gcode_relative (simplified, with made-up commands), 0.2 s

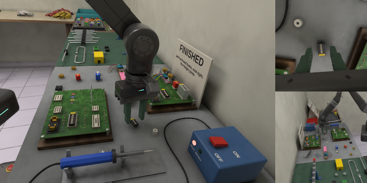R 578 82 29, 0 0 -100, -83 -56 0, 36. Base. Camera 613 -329 361, -7 86 -51, 99 12 7

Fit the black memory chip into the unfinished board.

G91 G1 X-0.4 Y0.7 Z-7.5
